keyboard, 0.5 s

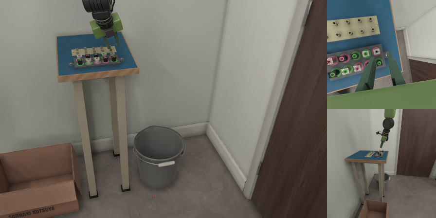R -185 533 1182, 13 90 41, 91 -27 31, 30. Camera 1401, 2 58 81, 100 -4 0

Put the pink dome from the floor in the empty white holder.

> d7 r2 s10 k10 l2
